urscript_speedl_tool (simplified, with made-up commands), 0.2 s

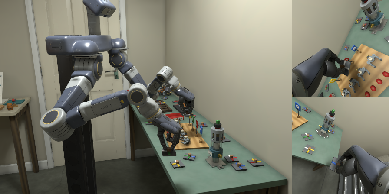R 78 403 803, -1 100 0, 100 1 0, 3, tips 15 33 124, 16 57 126, 6 45 64, -10 41 58, -22 41 52. L 212 402 1219, 6 97 24, -98 0 22, 1, tips 15 -36 125, 16 -60 126, 7 -44 65, -10 -41 58, -22 -41 52. Base. Camera 566, -1 25 97, 100 2 0

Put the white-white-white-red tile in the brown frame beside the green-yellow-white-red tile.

right: speedl(in_tool([-0.009, -0.001, 0.004, 0.00, 0.00, 0.00]), a=5)
right: rq_move(254)
right: set_thumb([0.000, 0.000, 0.000])
right: set_index([0.000, 0.000, 0.000])
right: set_middle([0.000, 0.000, 0.000])
right: set_ring([0.000, 0.000, 0.000])
right: set_little([0.000, 0.000, 0.000])
left: speedl(in_tool([0.009, -0.001, -0.003, 0.00, 0.00, 0.00]), a=5)
left: rq_move(255)
left: set_thumb([0.000, 0.000, 0.000])
left: set_index([0.000, 0.000, 0.000])
left: set_middle([0.000, 0.000, 0.000])
left: set_ring([0.000, 0.000, 0.000])
left: set_little([0.000, 0.000, 0.000])
set_base([-0.008, 0.055, 0.09])
